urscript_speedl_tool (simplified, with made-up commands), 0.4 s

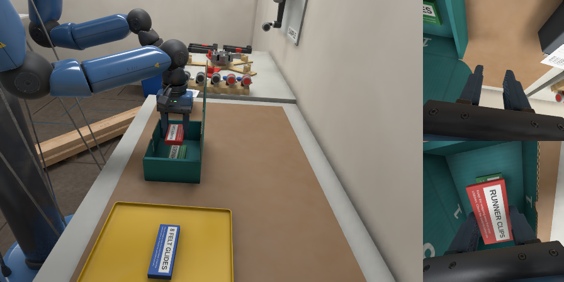R -86 400 685, 0 100 0, -100 0 2, 49. L -103 327 892, 51 86 -1, 3 0 100, 34. Base. Camera 512, 3 53 85, 100 -5 0

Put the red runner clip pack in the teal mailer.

right: speedl(in_tool([-0.007, 0.000, 0.131, 0.00, 0.00, 0.00]), a=5)
right: rq_move(131)
left: speedl(in_tool([0.000, 0.000, 0.000, 0.00, 0.00, 0.00]), a=5)
left: rq_move(162)
set_base([0.000, 0.000, 0.000])
